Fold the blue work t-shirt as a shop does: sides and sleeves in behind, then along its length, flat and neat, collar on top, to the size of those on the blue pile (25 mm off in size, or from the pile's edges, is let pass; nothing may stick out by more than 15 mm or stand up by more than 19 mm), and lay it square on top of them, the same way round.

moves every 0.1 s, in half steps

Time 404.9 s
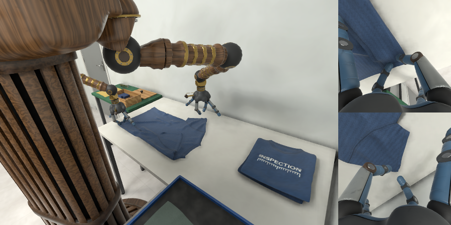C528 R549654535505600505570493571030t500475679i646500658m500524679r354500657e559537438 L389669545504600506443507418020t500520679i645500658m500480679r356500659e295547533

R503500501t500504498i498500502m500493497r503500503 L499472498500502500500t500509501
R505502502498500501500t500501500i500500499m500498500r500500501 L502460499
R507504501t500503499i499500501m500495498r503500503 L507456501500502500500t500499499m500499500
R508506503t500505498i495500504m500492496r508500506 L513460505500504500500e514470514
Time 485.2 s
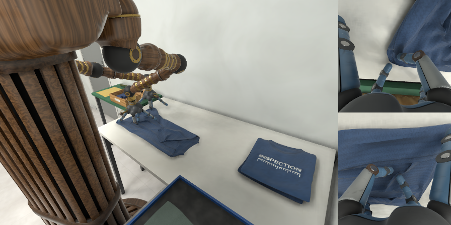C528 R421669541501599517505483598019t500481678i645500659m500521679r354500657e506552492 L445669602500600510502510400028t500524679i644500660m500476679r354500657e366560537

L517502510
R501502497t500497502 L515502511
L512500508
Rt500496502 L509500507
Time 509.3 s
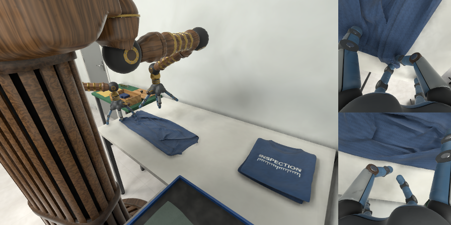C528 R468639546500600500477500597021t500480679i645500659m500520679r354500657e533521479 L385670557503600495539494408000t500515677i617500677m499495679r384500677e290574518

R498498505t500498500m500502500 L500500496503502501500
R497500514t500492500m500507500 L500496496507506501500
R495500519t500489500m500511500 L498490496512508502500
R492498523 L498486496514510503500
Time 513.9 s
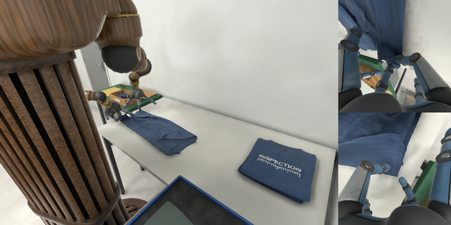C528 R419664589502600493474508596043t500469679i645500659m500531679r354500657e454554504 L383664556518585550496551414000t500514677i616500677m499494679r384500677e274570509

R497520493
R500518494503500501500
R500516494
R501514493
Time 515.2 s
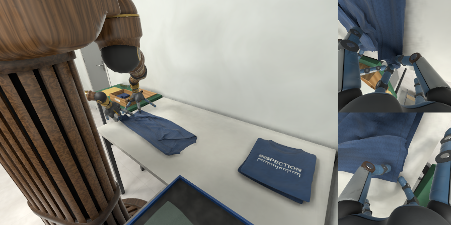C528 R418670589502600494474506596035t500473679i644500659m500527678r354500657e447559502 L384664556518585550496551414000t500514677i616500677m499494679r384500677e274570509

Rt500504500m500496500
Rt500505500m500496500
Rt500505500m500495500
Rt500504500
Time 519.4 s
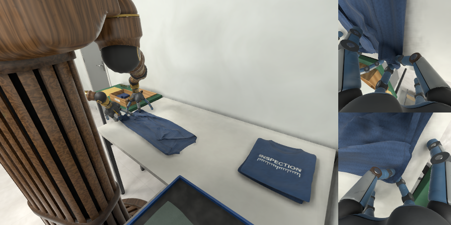C528 R418670589502600494474507596000t500489677i616500677m501506679r385500677e447559502 L384664555518585549496551414000t500514677i616500677m499494679r384500677e274570509

R503484492 L503494497496498500500
R505476491e523480508 L505490496496498500500
R507472491e530474509 L506488493494498500500
R509466490501500502500e535476507 L505486491491498499500
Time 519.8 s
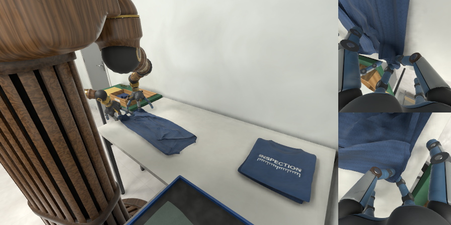C528 R419666589502600494474506596000t500489677i616500677m501506679r385500677e455554504 L384662555517587546498547412000t500514677i616500677m499494679r384500677e274569510

R508464488501500502500e535478505 L509482490491496499500
R510460487 L511478489488494498500
R513458484501500502500 L512476486487494499500e508482518
R516452482 L515466485486494497500e508478520
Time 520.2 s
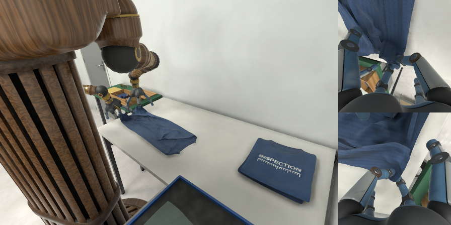C528 R420658586502600496474505596000t500489677i616500677m501506679r385500677e467547505 L386658553517590539502540408000t500514677i616500677m499494679r384500677e275566512

R521450478500500504500 L519458479483492496500
R524446475499502507500 L522448476483490496500
R527444471499502507500 L526444474483492496500
R530444468497502508500e560466492 L527444471483492496500e515484520
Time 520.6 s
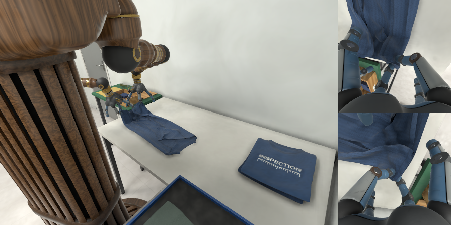C528 R426646581497600496475503597000t500489677i616500677m501506679r385500677e483539504 L391646547518595527509526404000t500514677i616500677m499494679r384500677e277563515

R531446470497502508500 L529446471482490494500e515484520
R531448470498502505500 L529448471485492495500
R530452468498502505500 L529452471486494497500
R530454468500500504500 L528456469488494496500
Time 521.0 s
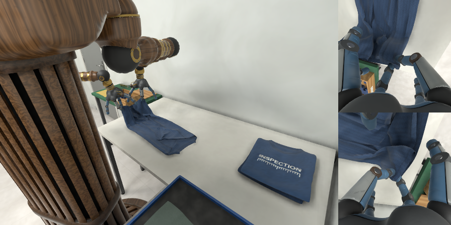C528 R432635574493600496476502597000t500489677i616500677m501506679r385500677e497530501 L397636540519597518516515402000t500514677i616500677m499494679r384500677e280560519

R530458468500500504500 L528460469490494496500
R530460468500502504500e546480481 L528462469490496498500
R529464471500502504500e542476480 L527466471493496499500
R528468473500502504500 L526470474493496499500
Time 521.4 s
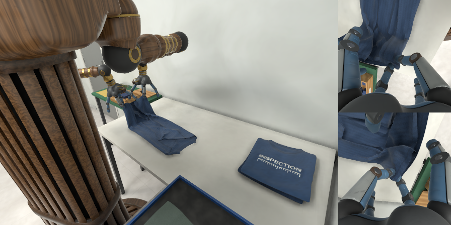C528 R438627568490599497477500597000t500489677i616500677m501506679r385500677e509524496 L403628534521597512520508402001t500514677i616500677m499494679r384500677e284560522

R526472474 L524474475493498499500
R523478477499500503500 L519476479495498498500e519494514
R515484483501500502500 L516482482
R509490490
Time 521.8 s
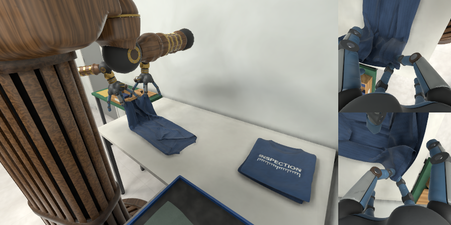C528 R442623564489599498477500597000t500489677i616500677m501506679r385500677e516521492 L407623530521597509521505402001t500514677i616500677m500494679r384500677e288559525

R502496495
R501500497498500501500
R499500498
hold
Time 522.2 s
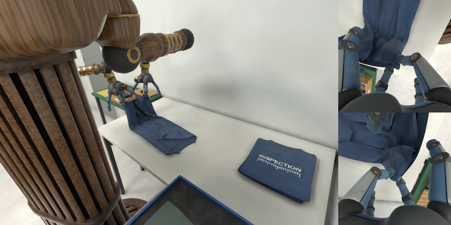C528 R442623564488599497477500597000t500489677i616500677m501506679r385500677e517521491 L407624530522597509521505402001t500514677i616500677m500494679r384500677e288559525

hold
hold
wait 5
R509490490 L507490491
R515482483 L513482484
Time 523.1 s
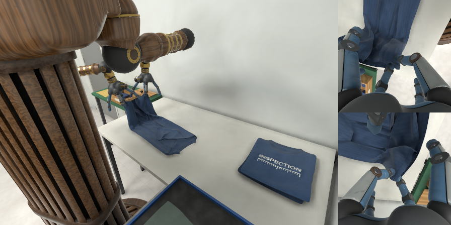C528 R442622564489599497477500597000t500489677i616500677m501506679r385500677e517521491 L407623530522597509521505402001t500515677i616500677m500494679r384500677e288559525

R520478481 L519478479500500500500
R519476479 L521478478499500498500
R522474476e522484484 L522476476
R526474474e525478481 L524476475
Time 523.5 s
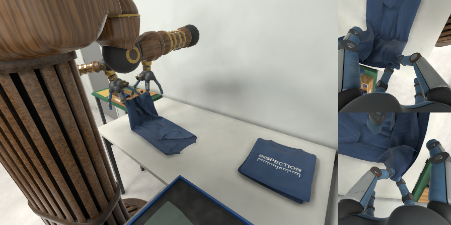C528 R447616559488599497477500597000t500489677i616500677m501506679r385500677e523517487 L412617525523597509521504402001t500515677i616500677m500494679r384500677e292559527

R527474471 L527476471
R528474469 L529474471499500498500
R532474467 L532474467e536492519
R535476464 L533476465
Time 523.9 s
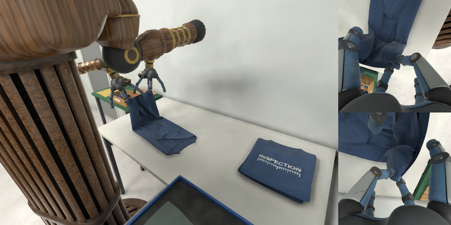C528 R454611552488599497477500597000t500489677i616500677m501506679r385500677e529512482 L418612518523597509522504402001t500515677i616500677m500494679r384500677e300558532

R537476463 L537478463498502501500
R539478460e534484466 L539480460497502499500
R541478459e533480465 L541478459
R542478456e537482459 L542478456497500499500
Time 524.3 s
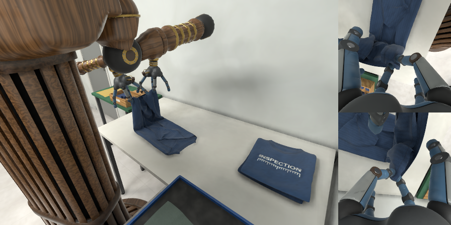C528 R462607544488599498477500597000t500489677i616500677m501506679r385500677e538507473 L427608510524597507521502402001t500515677i616500677m500494679r384500677e312558536

R543480454e538488456 L543482454
R545486453e537490454 L545486453
R547492452e533490456 L545490453
R547496452 L545496453
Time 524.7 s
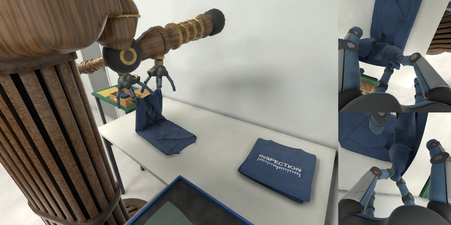C528 R471604535488599498477500597000t500489678i616500677m501506679r385500677e546503462 L436605501523597506521501402001t500515677i616500677m500494679r384500677e327558540

R546502450500500500500 L546504450e571506505
R546508448 L546510450e572506502
R547514448500500500500 L546514450502500499500e571512499
R546520448 L546518448e571514494
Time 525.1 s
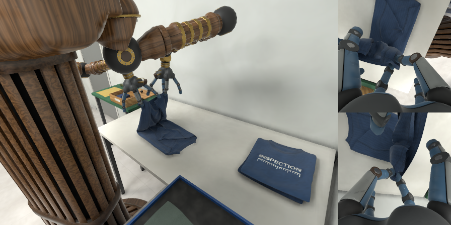C528 R484607523488599498477499597000t500489678i616500677m501506679r385500677e554503449 L448608489523597507521502402001t500515677i616500677m500494679r384500677e344559540

R546522448503500501500 L544524449502500499500
R544524449 L543528452502500499500
R542528450e524512449 L541528453504500498500
R539528453502500499500e519510453 L540528455
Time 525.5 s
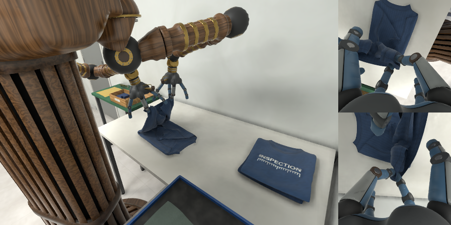C528 R494613512487599500477497597000t500489678i616500677m501506679r385500677e561505436 L458614479523597509521504402001t500515677i616500677m500494679r384500677e360563537

R538528456e521512448 L537530459502500499500
R535530455e517516454 L535532459502500499500
R534536457502502499500e515520457 L533534460
R531538461e515524457 L530538464502500499500
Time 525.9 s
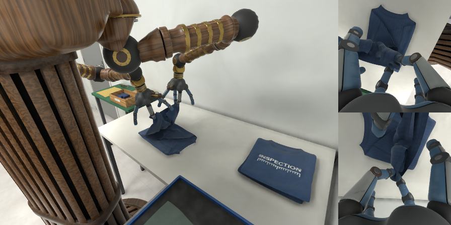C528 R502621503488599501478496597000t500489677i616500677m501506679r385500677e565508425 L466622470522597510522505402001t500515677i616500677m500494679r384500677e372567532

R529540462503500501500e514524455 L528542464
R528542464e512522460 L527544465502500499500
R527544465e509528466 L526544468503500501500
R522544469502500499500e508526468 L522544469
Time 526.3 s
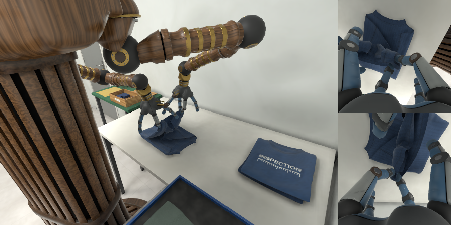C528 R508629496487599502478495597000t500489677i616500677m501506679r385500677e567513415 L472631464521597512522507403001t500514677i616500677m500494679r384500677e382571527

R523542471e508522468 L521542472
R519540473e506524474 L518540475502500499500
R517538473502502499500e503524477 L517540478
R516536476 L515538479500500500500
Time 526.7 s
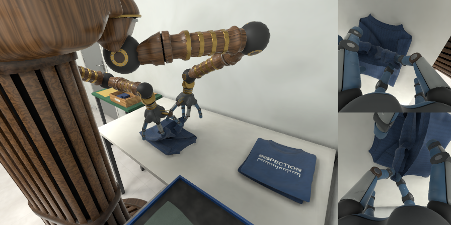C528 R512639490487599504478493597000t500489678i616500677m501506679r385500677e568518409 L476641458520597513522508403001t500514677i616500677m499494679r384500677e387576522

R514532481 L514532481500500500500e521510483
R512534482502500499500 L510534483e521508483
R510532483 L510530487502500499500
R509528485 L507528486501500502500
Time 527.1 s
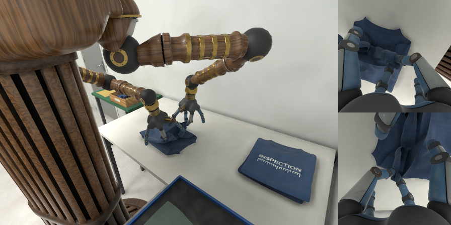C528 R516647486487599505478492597000t500489678i616500677m501506679r385500677e569523405 L480649455519597514522509403001t500514677i616500677m499494679r384500677e391578518

R505524487501500502500 L506526489
R504520490 L504522490
R502512495502500499500 L501512493
R499502498
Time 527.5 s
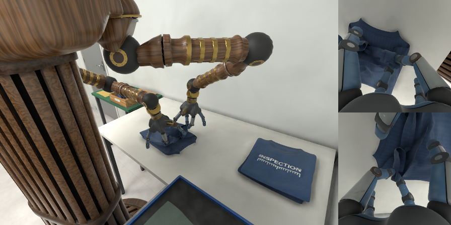C528 R517651484486599506478491597000t500489677i616500677m501506679r385500677e569526403 L481653453518597514522509403001t500514677i616500677m499494679r384500677e393580515

hold
hold
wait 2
R496498500
L498498501
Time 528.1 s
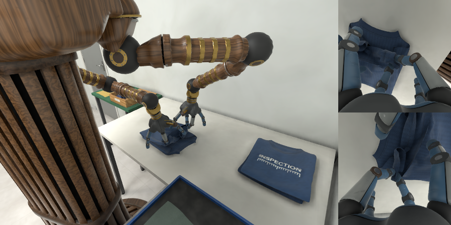C528 R517651484486599506478491597000t500489678i616500677m501506679r385500677e569526403 L481653453519597513522509403001t500514677i616500677m499494679r384500677e393580515

R496498500
hold
hold
hold
R499502498 L498502496507500501500
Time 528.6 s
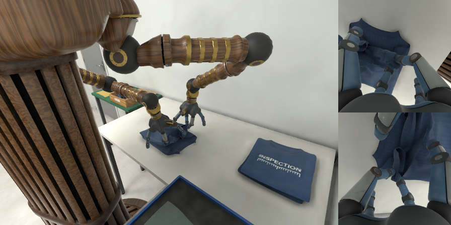C528 R517651485486599506478491597000t500489678i616500677m501506679r385500677e569526403 L481653453519597513522509403001t500514677i616500677m499494679r384500677e392580515

R502506499503498501500 L500504494512500504500
R506508498505498502500 L501506491515500505500
R507510495507498501500 L502508490517498504500e543490478
R506512493507496501500 L502510488519498503500e548488474
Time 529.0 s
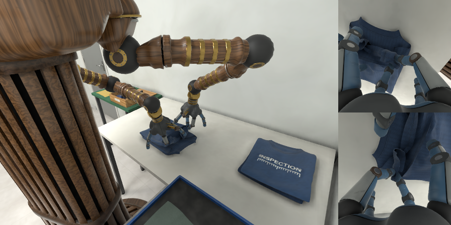C528 R518653484485599509477488597000t500489678i616500677m501506679r385500677e569528400 L482655452516596524522520405000t500514677i616500677m499494679r384500677e400579511

R505512496508496503500 L502512488519500505500
R506512498508498503500 L502514490520500507500
R507514495508498503500 L504512490522500506500
R507516495509496505500 L504512490521498504500
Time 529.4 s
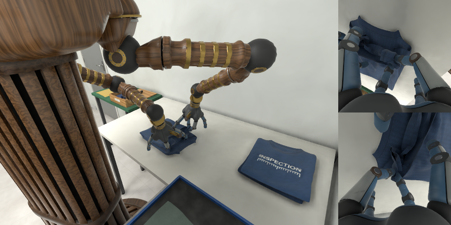C528 R520657484482597514475482595000t500489678i616500677m501506679r385500677e568531395 L483658451512592538521535409000t500514677i616500677m499494679r384500677e410578504

R507516495510496504500 L502514490521498504500
R507514495510496502500 L501516491519500505500
R505514496508496503500e499510481 L501514491517500504500
R503514497508496503500e499510481 L501512493514500503500
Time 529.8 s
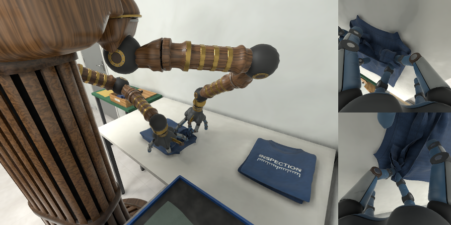C528 R522660483479596519472476593000t500489677i616500677m501506679r385500677e568534390 L483661450508586550520547414000t500514677i616500677m499494679r384500677e417579495

R503512497508498503500e498512479 L502510495514500503500
R500508496508498503500 L500508496512500502500
R500506496506498504500 L500506496509500501500
hold
